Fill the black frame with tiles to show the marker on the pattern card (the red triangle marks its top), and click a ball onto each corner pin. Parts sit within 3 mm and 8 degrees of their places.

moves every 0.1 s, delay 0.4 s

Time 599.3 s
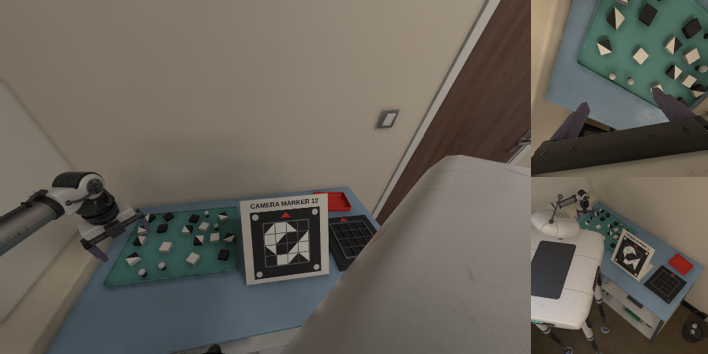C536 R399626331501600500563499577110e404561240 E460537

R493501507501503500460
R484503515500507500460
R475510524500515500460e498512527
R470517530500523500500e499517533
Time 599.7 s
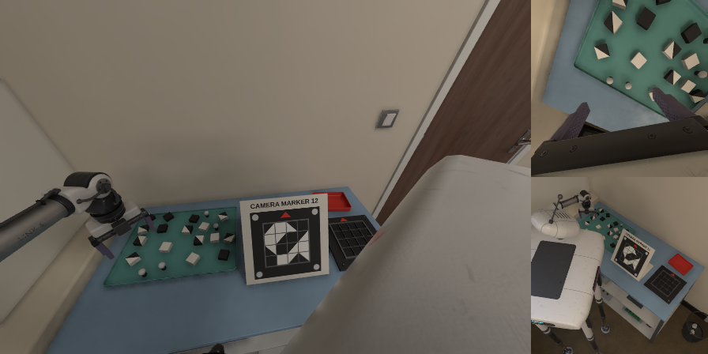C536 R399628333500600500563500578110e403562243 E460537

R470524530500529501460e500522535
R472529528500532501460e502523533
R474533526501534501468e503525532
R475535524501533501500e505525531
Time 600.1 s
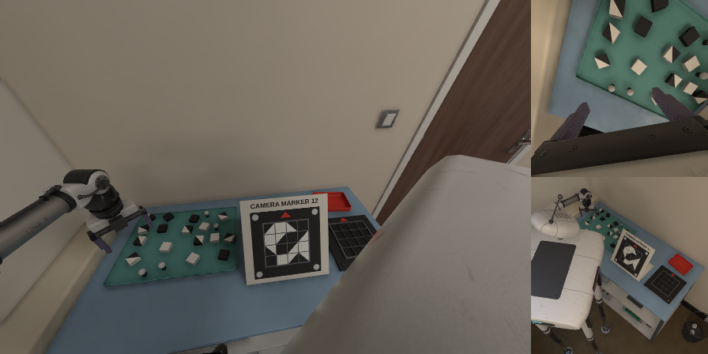C536 R392631341501600500574499567101e403567253 E460537

R477538522500530501500e508524531
R479537520500526501500
R485530515501517501500
R490521509501508501500
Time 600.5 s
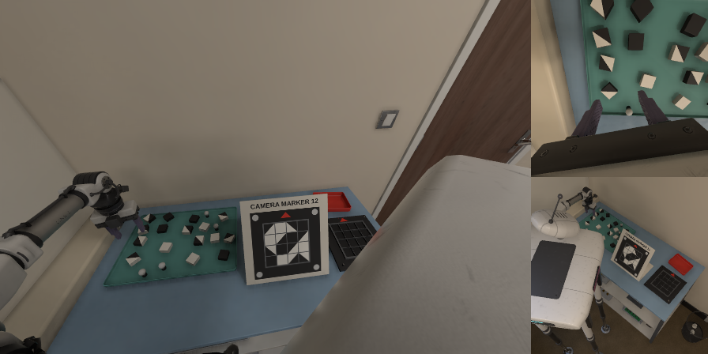C536 R380644352501600500596499526049e404577267 E460537

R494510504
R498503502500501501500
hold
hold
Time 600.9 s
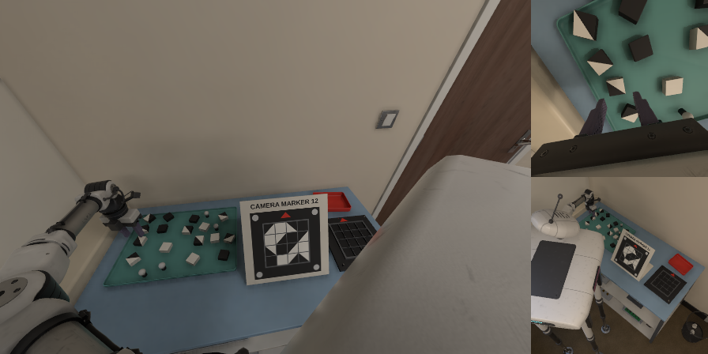C536 R374657359501600500600499497047e407585276 E460537

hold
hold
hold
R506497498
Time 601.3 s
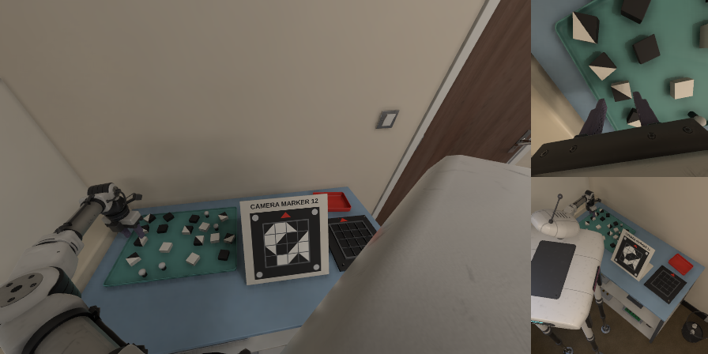C536 R372659360500600500600500494047e408587278 E460537

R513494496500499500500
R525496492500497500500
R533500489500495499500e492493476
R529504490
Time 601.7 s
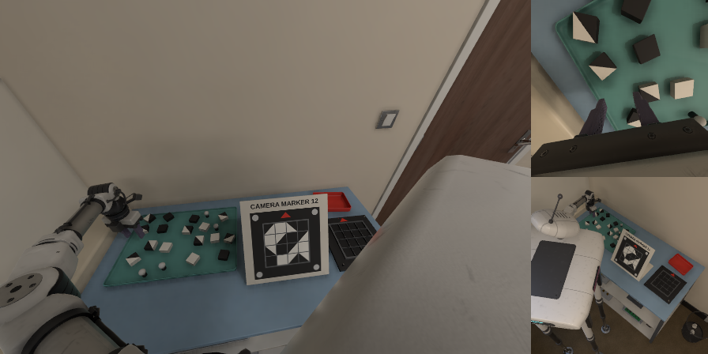C536 R372659360500600500600500494047e408587278 E460537

R519504493
R510503497500499500500
hold
hold
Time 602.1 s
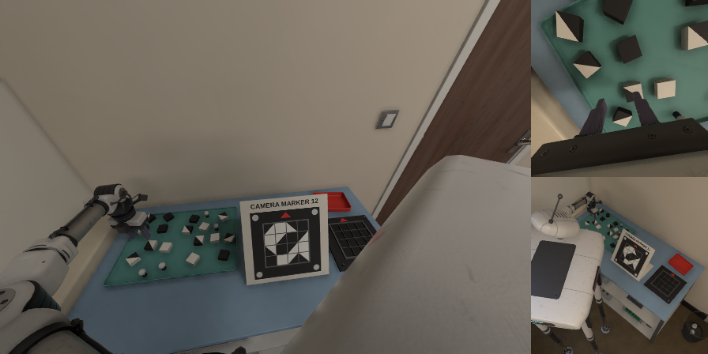C536 R382658357500600500600500498047e405584271 E460537

hold
R500508501
R500515500500501499500
R500517500
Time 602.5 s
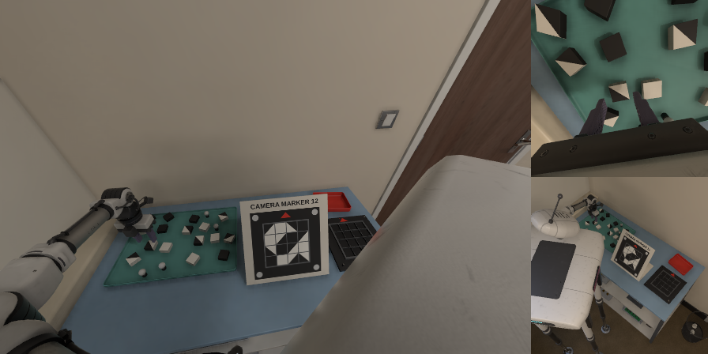C536 R387659355500600500600500500047e404584267 E460537

R499515500500500500500
R500512500
R500508500
R500504500
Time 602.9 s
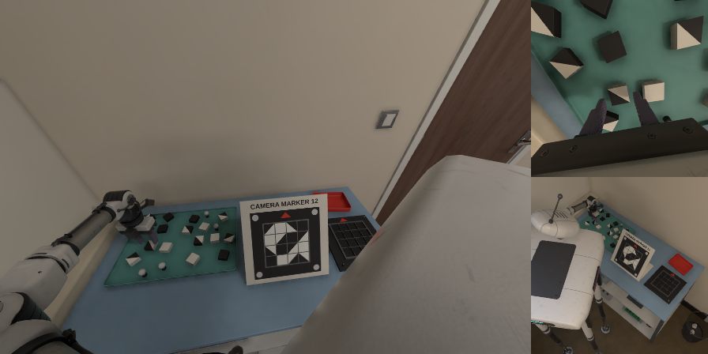C536 R387664355501600500600499499047e405587268 E460537

hold
hold
R500499500500500500460
R500499500500500500460
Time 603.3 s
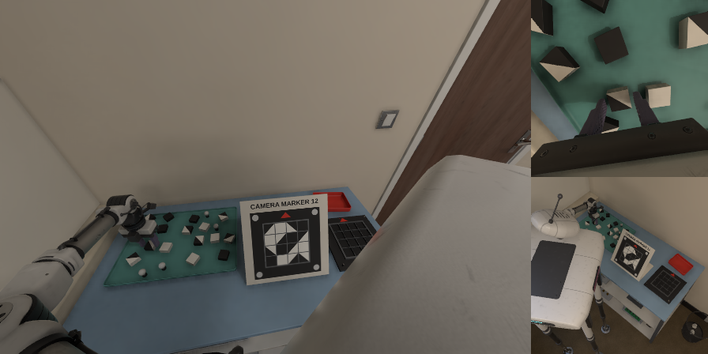C536 R387668355501600500600499499047e405589269 E460537

R500500500500500500460
hold
R500500500500500500465
hold
hold
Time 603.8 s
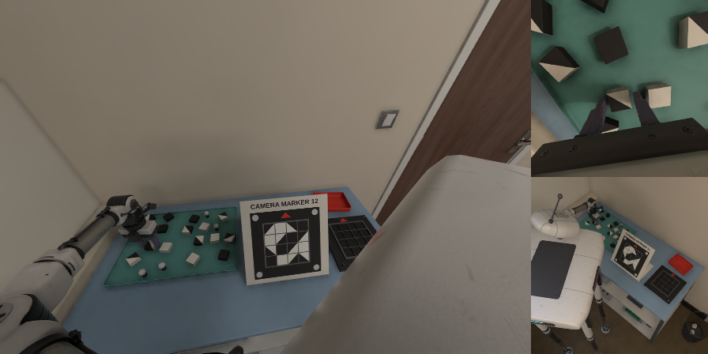C536 R387668355501600500600499499040e405589268 E460537

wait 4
R500490500e499492501
R502477499e498485498
R512462493500501500500e495477486
R526454486e495471478
R541457481500502500500e495473475
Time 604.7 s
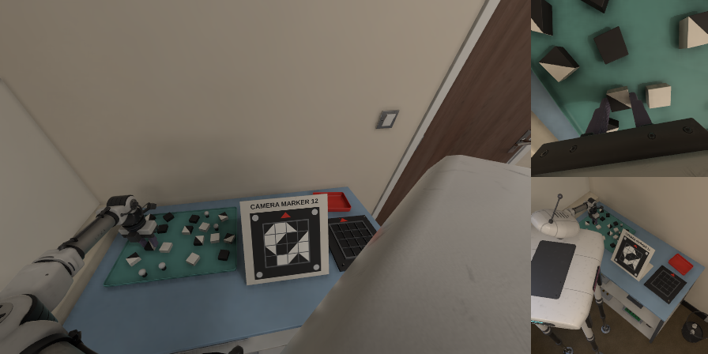C536 R387666355501600500600499499035e405588268 E460537

R551465480499502499500e497478476
R556471480499502499500e499477481
R559477480499502499500e500482484
R561478480e501483488
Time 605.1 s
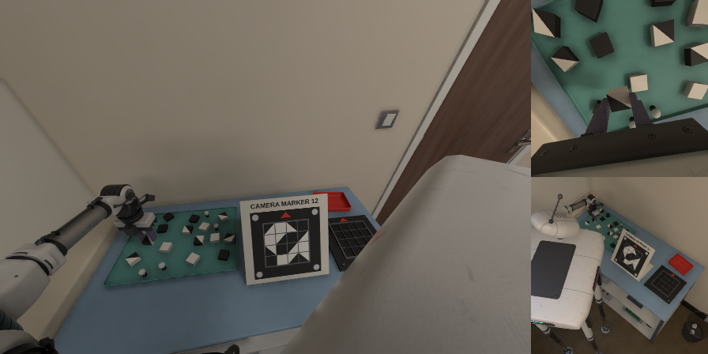C536 R394651352500600501600500498035e403579263 E460537

R562480480499502499500e502484494
R562481482e503484500
R563481483e503486504
R564483483500501499500e504486508
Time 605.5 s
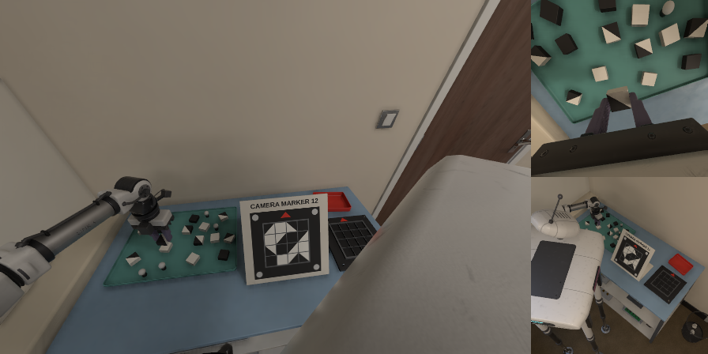C536 R420638342500600500600500495035e403569253 E460537

R564484484e506485515
R565486486e507486522
R566488487e509488530
R566490488e513487537
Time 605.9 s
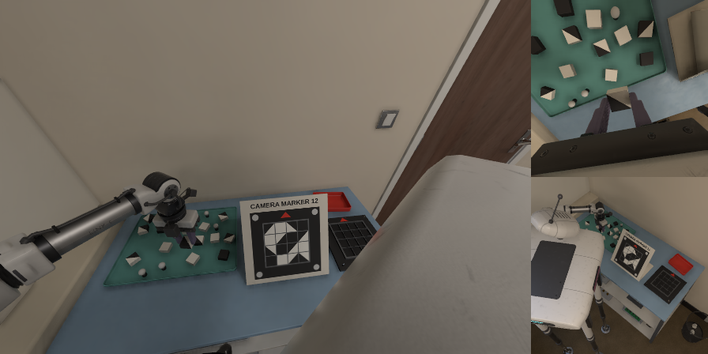C536 R443631335500600500600500494035e404564253 E460537

R566491490e517486543
R567493492e520494550
R568495493e523505557
R568498495499499499500e530504560
